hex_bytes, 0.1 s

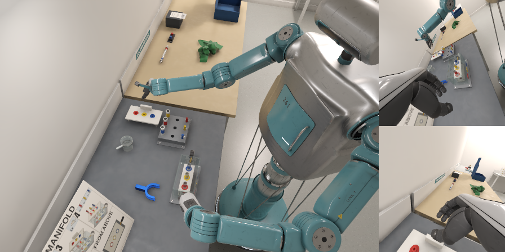R -166 915 942, -48 87 9, 18 0 98, 28, tips 15 25 124, 23 68 125, 6 68 125. L 52 855 319, 0 100 0, 41 0 -91, 28, tips 15 -25 125, 21 -68 125, 4 -69 125. Base. Camera 1066, 5 77 63, 100 -6 0

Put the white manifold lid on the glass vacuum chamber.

7E080283F800800800B5B8008008008008008008008008008008007F9800800800B4D800800800800800800800800800800800800
